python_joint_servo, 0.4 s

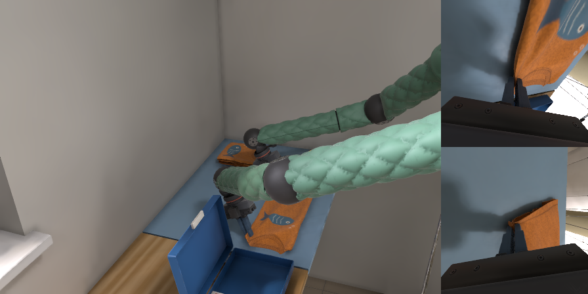R joints 27 44 -35 68 60 -106 -74, 664 -564 24, -51 8 -86, -85 13 51, 4. L joints 63 -8 -107 45 -88 87 -43, 720 -193 24, -40 23 -88, -89 10 44, 5. Torso joints 946. Base. Camera 448 1051 1008, 25 -86 -45, -97 -25 -5
right.servo_j([0.471, 0.773, -0.618, 1.182, 1.053, -1.847, -1.288])
right.gripper.move(0.004)
left.servo_j([1.108, -0.147, -1.863, 0.779, -1.534, 1.522, -0.745])
left.gripper.move(0.005)
torso.move(0.946)
base.move(0.000, 0.000, 0.000)

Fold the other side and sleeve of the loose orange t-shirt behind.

right.servo_j([0.469, 0.775, -0.616, 1.189, 1.052, -1.842, -1.286])
right.gripper.move(0.020)
left.servo_j([1.110, -0.146, -1.863, 0.783, -1.537, 1.517, -0.742])
left.gripper.move(0.020)
